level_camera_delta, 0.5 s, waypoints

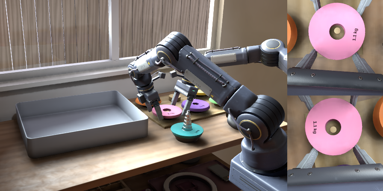R 165 588 1452, -32 94 -15, -42 1 91, 90. L 60 587 1405, 32 93 15, 42 0 -91, 91. Base. Camera 629, 1 34 94, 100 -2 0

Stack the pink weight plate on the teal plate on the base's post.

R496442484500501503499 L514444491501501497499 B500500500
